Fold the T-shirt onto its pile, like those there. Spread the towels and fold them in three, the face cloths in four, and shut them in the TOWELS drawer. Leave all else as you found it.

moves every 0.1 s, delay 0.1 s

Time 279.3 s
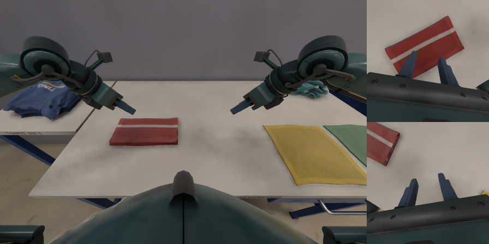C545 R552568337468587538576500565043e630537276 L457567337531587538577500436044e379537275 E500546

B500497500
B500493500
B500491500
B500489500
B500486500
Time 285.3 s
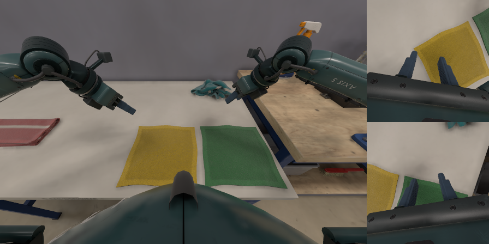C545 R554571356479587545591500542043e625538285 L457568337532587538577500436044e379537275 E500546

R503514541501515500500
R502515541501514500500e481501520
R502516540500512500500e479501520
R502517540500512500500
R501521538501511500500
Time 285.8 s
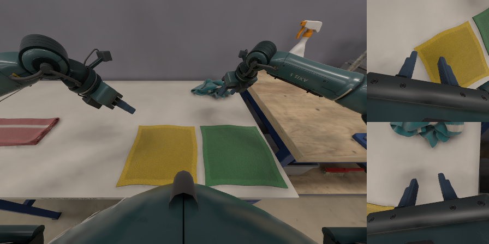C545 R556578378491587548598500518043e614539297 L457567337532587538577500436044e379536275 E500546

R501523536501510500500
R501523532501509500500
R500521527501507500500
R500518521501505500500
R500513515500503500500
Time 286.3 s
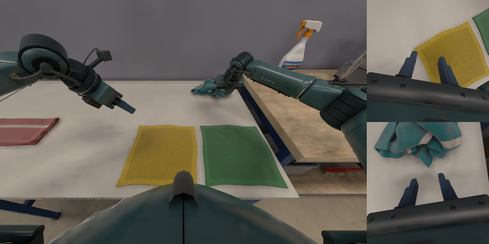C545 R556590395499587550600500502043e601544306 L457567337532587538577500436044e379536275 E500546

R500506508
hold
R500500500501500500500
hold
hold
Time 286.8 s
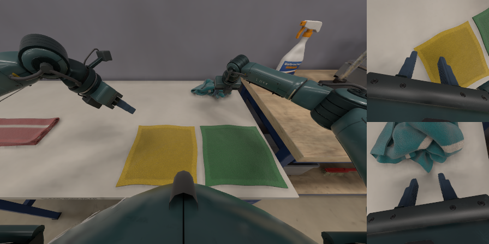C545 R556592398500587550600500500043e597545308 L457567337532587538577500436044e379536275 E500546

R500503501
R500507503499500500496
R499511506
R499514508499500501500
R500515510498500501500
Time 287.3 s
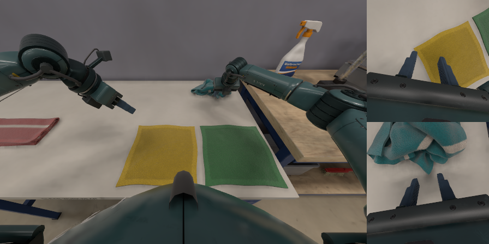C545 R556596400500587549600500500039e596546308 L457567337532587538577500436044e379536275 E500546

R500515512497500500500
R499513513
R499511513498500500500
R499507511498500500500
R499505508
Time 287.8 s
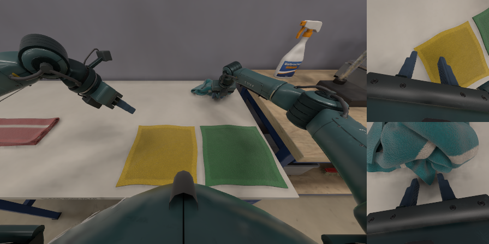C545 R556603406499589545600500500039e586549312 L457567337532587538577500436044e379536275 E500546

hold
hold
hold
R500500501500500500495
hold
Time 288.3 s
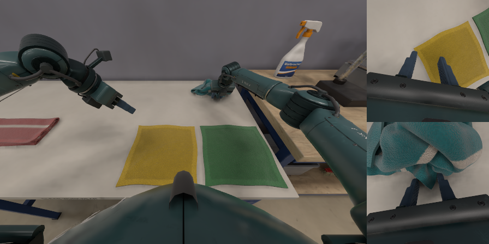C545 R556604407500590544600500500039e582549313 L457567337532587538577500436044e379536275 E500546

hold
hold
R500500500500500500490
R500500500500501500490
R500500500499501500490
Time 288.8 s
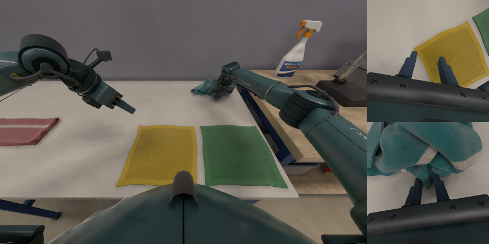C545 R556604408500590544600500500024e582549313 L457567337532587538577500436044e379536275 E500546

hold
R500499500500500500494
hold
R501500500500500500497
hold
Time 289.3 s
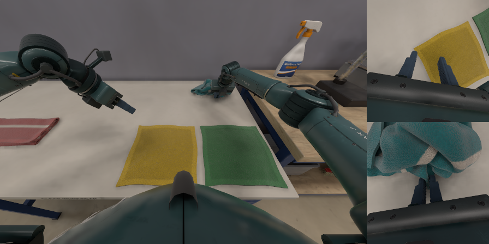C545 R556604408500590544600500500005e582549313 L457567337532587538577500436044e379536275 E500546

hold
hold
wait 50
R499493498500499500500
R498486496
R497477494501498500500
